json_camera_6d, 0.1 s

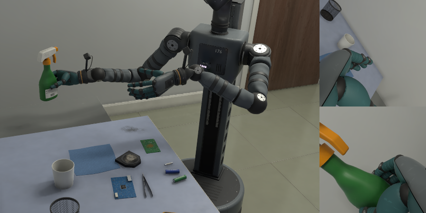R -483 -98 1917, -67 49 -56, -74 -38 55, 44, tips 14 13 124, 20 72 125, 3 73 126, -13 73 122, -28 87 110. L -84 -101 1618, -95 -12 30, 31 -57 76, 96, tips 15 12 123, 21 -104 125, 4 -106 125, -13 -107 121, -28 -105 102. Camera 1078, 6 -87 -48
{"right": {"position": [-0.483, -0.098, 1.917], "rotation": [-0.061, -0.786, -0.615, -0.742, -0.376, 0.555], "gripper": 0.044, "thumb": [0.014, 0.013, 0.124], "index": [0.020, 0.072, 0.125], "middle": [0.003, 0.073, 0.126], "ring": [-0.013, 0.073, 0.122], "little": [-0.028, 0.087, 0.110]}, "left": {"position": [-0.084, -0.101, 1.618], "rotation": [-0.077, -0.812, -0.578, 0.313, -0.570, 0.759], "gripper": 0.096, "thumb": [0.015, 0.012, 0.123], "index": [0.021, -0.104, 0.125], "middle": [0.004, -0.106, 0.125], "ring": [-0.013, -0.107, 0.121], "little": [-0.028, -0.105, 0.102]}}

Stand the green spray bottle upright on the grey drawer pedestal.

{"right": {"position": [-0.490, -0.058, 1.943], "rotation": [-0.065, -0.788, -0.612, -0.736, -0.376, 0.562], "gripper": 0.029, "thumb": [0.018, 0.057, 0.110], "index": [0.020, 0.048, 0.118], "middle": [0.004, 0.061, 0.122], "ring": [-0.013, 0.067, 0.120], "little": [-0.028, 0.088, 0.110]}, "left": {"position": [-0.083, -0.101, 1.618], "rotation": [-0.077, -0.812, -0.579, 0.311, -0.571, 0.760], "gripper": 0.096, "thumb": [0.015, 0.012, 0.123], "index": [0.021, -0.106, 0.124], "middle": [0.004, -0.107, 0.125], "ring": [-0.013, -0.108, 0.122], "little": [-0.028, -0.105, 0.102]}}
